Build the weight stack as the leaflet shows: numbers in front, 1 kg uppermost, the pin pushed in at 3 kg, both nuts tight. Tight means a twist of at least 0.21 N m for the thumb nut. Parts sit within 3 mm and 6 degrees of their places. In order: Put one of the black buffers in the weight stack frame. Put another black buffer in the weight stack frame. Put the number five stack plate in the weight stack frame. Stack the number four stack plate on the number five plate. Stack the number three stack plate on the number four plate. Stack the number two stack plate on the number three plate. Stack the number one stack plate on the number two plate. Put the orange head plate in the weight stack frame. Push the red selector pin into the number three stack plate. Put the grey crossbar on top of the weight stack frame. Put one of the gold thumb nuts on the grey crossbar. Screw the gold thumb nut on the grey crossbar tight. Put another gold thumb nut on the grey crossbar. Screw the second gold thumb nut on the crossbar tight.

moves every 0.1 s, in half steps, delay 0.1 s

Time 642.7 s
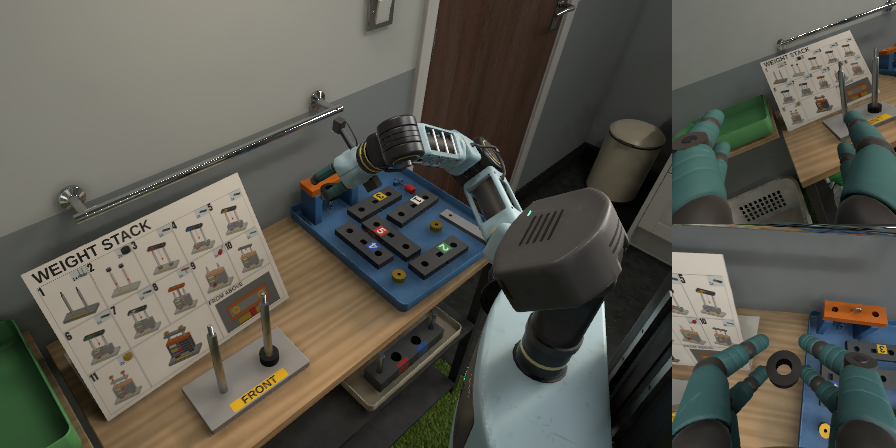C541 R500648448447573544564500577028t519478631i519522631m481524631r481477631e577648468 L452665302449507585582532547112t519566631i519434631m481434631r481566631e529719267

R439472380500474506500e431438465
R441488378502472506500e431452463
R441504378500472506500r500518495
R443518378503474508500m500481494
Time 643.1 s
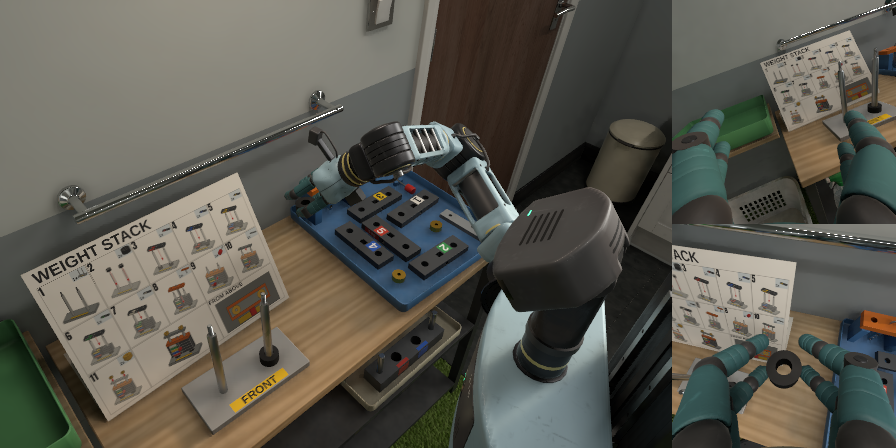C541 R489642428439571536552501586028t519478631i519522631m481524631r481477631e564637462 L453665302449507585582532547112t519566631i519434631m481434631r481566631e529719267

R445526378501474508500r500518494
R447530377503474510500
R447532377503474510500m500480494r500519494
R447532377503474510500
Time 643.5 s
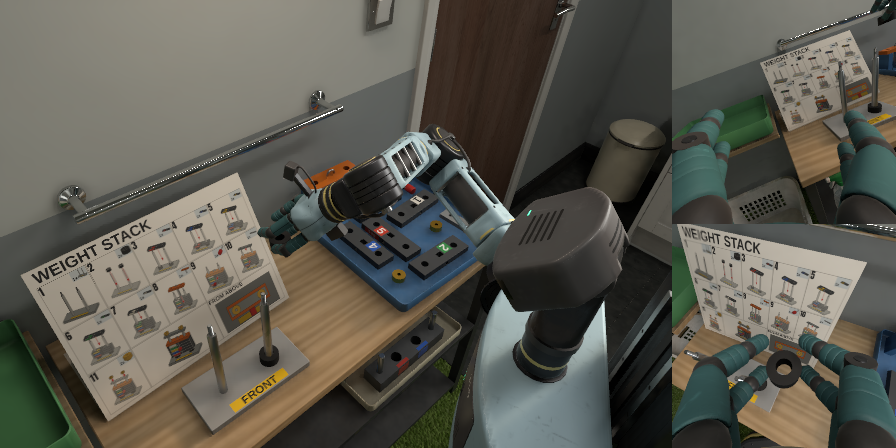C541 R479646407432568528539501592028t519478631i519522631m481524631r481477631e551635455 L452665302449507586582532547112t519566631i519434631m481434631r481566631e529719267

R447532377503474510500
R452532383503476510500
R454528391503478512500m500479493r500520493
R464522414503482510500
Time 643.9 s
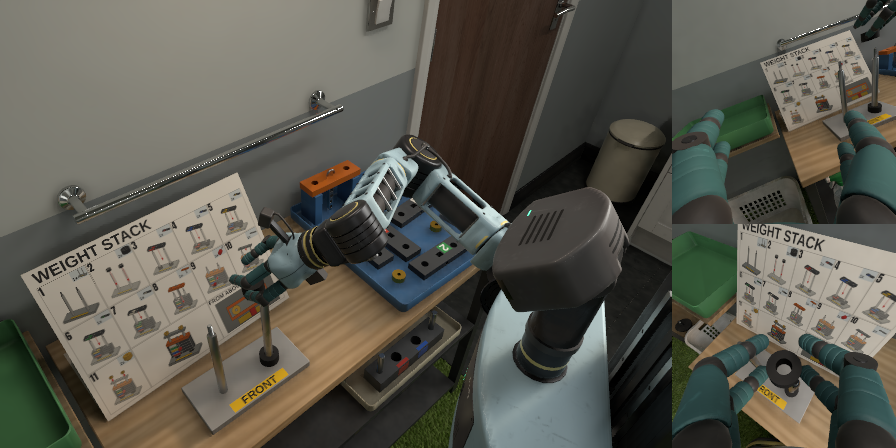C541 R470651386426564519525500597028t519478631i519522631m481523632r481477631e539634444 L452665301449507585582532547112t519566631i519434631m481434631r481566631e529719267

R476516438503486508500
R487510465
Rm500478492
Rr500521493
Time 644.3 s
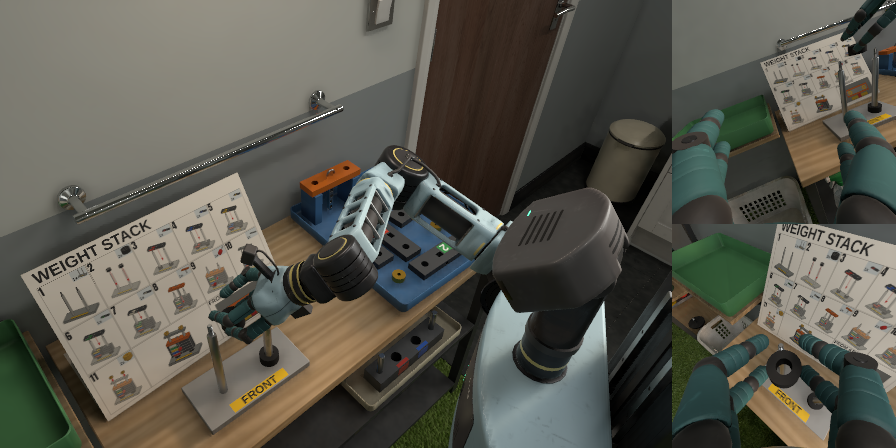C541 R465654373422561514517499599028t519478631i519522631m481523632r481477631e533635436 L452665301449507586582532547112t519566631i519434631m481434631r481566631e529719267

hold
Rr500521492
Rm500477491
Rr500522492
hold
R502498504
R504498506m500476491
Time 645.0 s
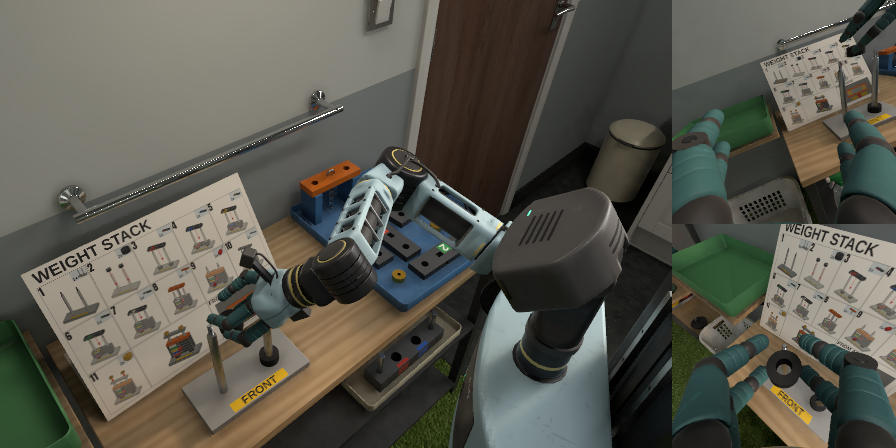C541 R464655372421560513516500599028t519478631i519522631m481523631r481477631e533635436 L452665301449507586583532547112t519566631i519434631m481434631r481566631e529719267

Rr500522492
hold
Rr500523491
Rm500476490
Rm500475490
R494500502
R480500503r500524491
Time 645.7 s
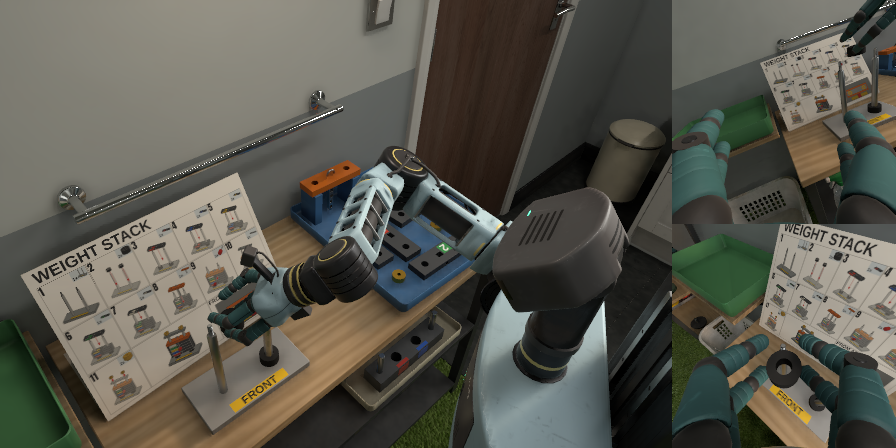C541 R464655373421560513516500599028t519478631i519522631m481523631r481477631e533635436 L452665301449507586583532547112t519566631i519434631m481434631r481566631e529719267

R466502506
R454504507500500502500
R456508507m500474490
R468518506m500474489
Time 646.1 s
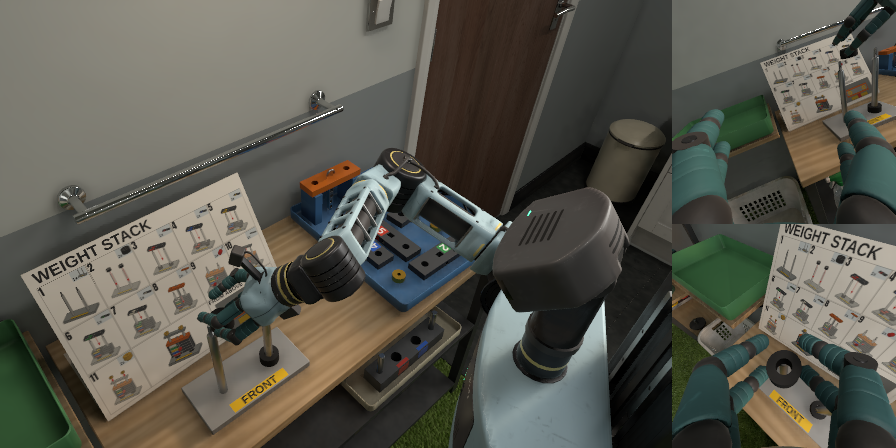C541 R459655373421560514517499599028t519478631i519522631m481523631r481477631e532636435 L452665301449507586582532547112t519566631i519434631m481434631r481566631e529719267

R484528505r500525490
R494536502
R500538502
R502540502
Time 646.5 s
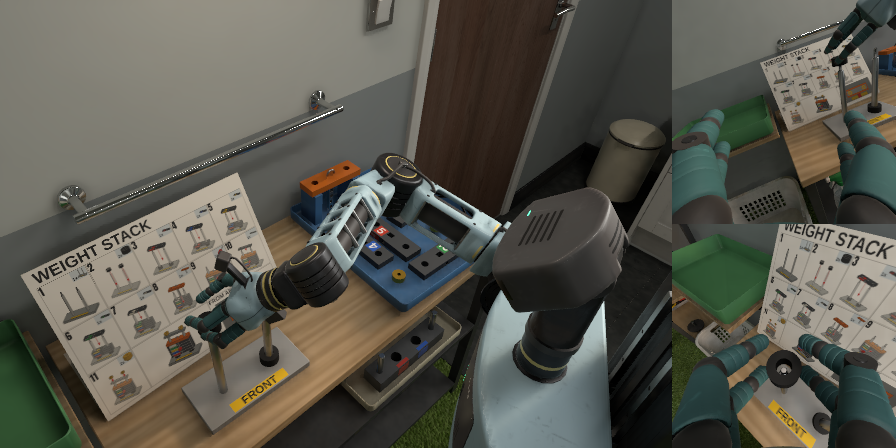C541 R455660374421560514517500599028t519478631i519522631m481523631r481477631e531638435 L452665301449507586583532547112t519566631i519434631m481434631r481566631e529719267

R504550502m500473489
R502566502r500526490
R502584502
R502596502m500473488r500526489
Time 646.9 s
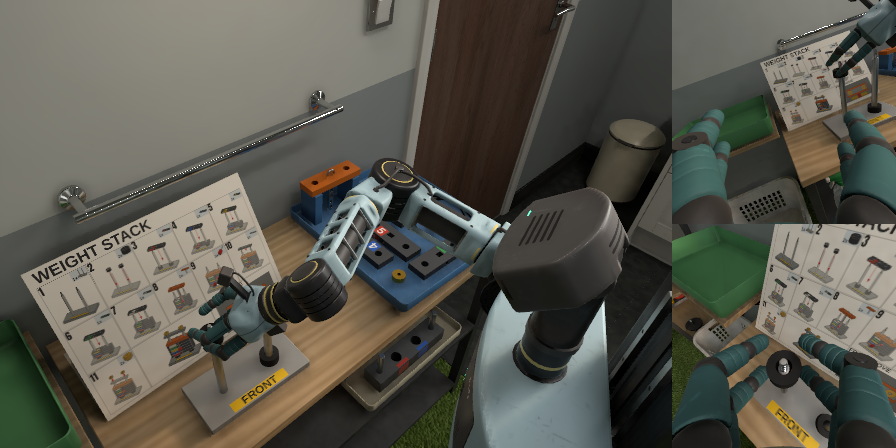C541 R455668374421560514517500599028t519478631i519522631m481523631r481477631e530642436 L453665301449507586583532547112t519566631i519434631m481434631r481566631e529719267

R502604502
R502606502
R502606502m500472488r500527489
R502600502
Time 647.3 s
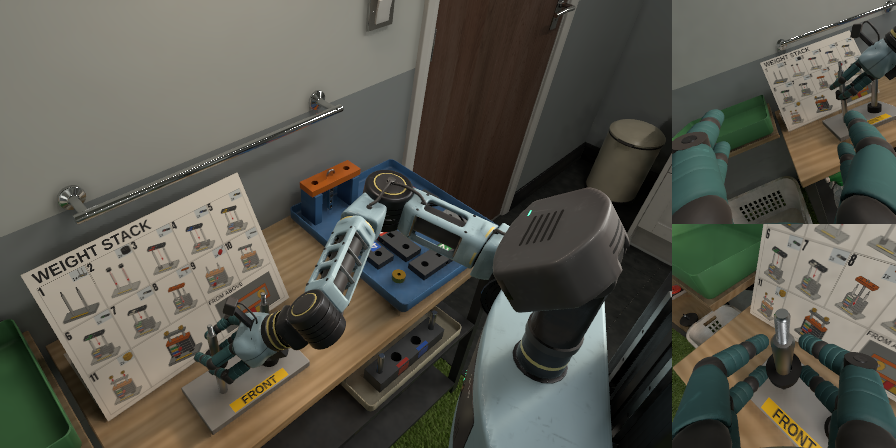C541 R455685374421560514517500599028t519478631i519522631m481523631r481477631e529650437 L452665301449507586583532547112t519566631i519434631m481434631r481566631e529719267

R502588502
R502566502
R502546502r500528488
R502532502
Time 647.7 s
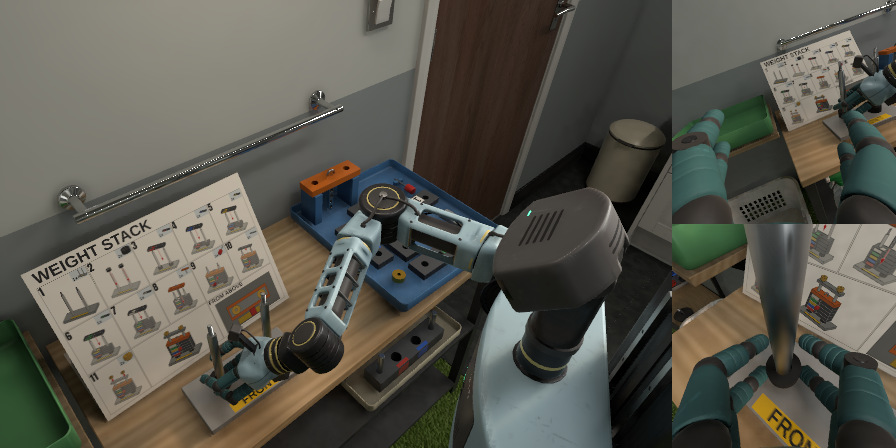C541 R455701374421560514517499599028t519478631i519522631m481523631r481477631e529657436 L452665301449507586583532547112t519566631i519434631m481434631r481566631e529719267

R502524502m500472488
Rr500529488
hold
hold
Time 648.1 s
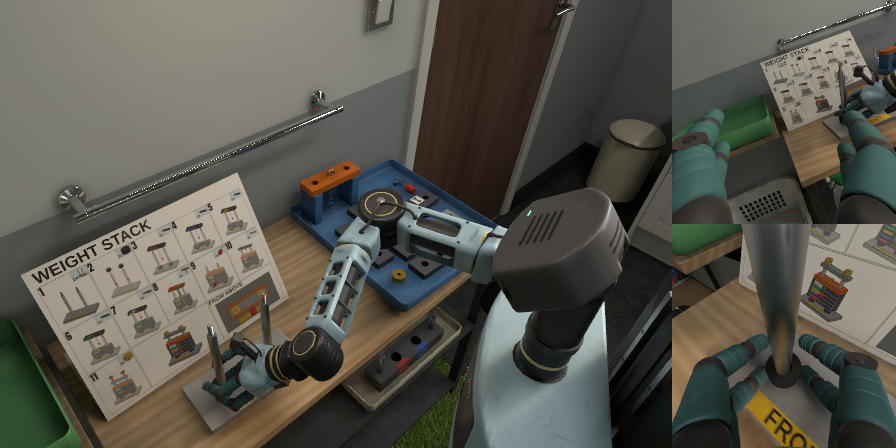C541 R455705374421560514517500599028t519478631i519522631m481523631r481477631e529659436 L453665301449507586582532547112t519566631i519434631m481434631r481566631e529719267

Rt500495500i500505500m500476489r500525489
Rt500492500i500508501m500480491r500521491
Ri500507500m500481491r500520491
Rm500482492r500519492
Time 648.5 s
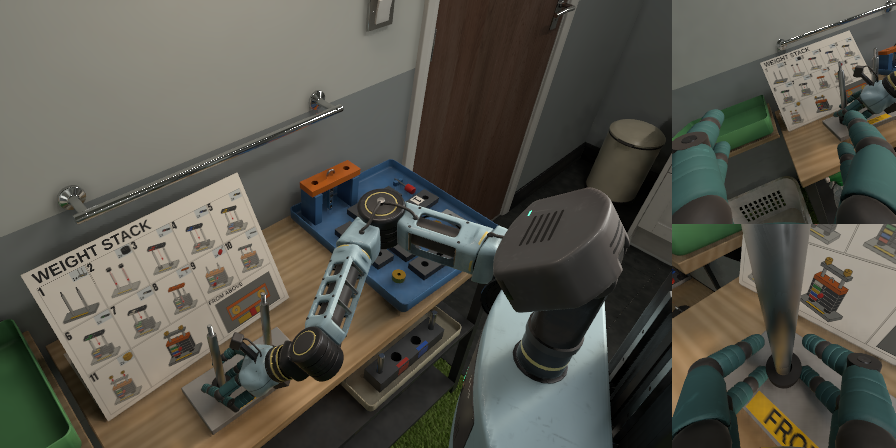C541 R455706374421560514517500599039t519472631i519527631m481523630r481477631e529660436 L452665301449507586583532547112t519566631i519434631m481434631r481566631e529719267

Rm500483493r500518493
Rm500485494r500516493
Rm500486495r500515494
Rm500487495r500514495
Rm500488496r500513496
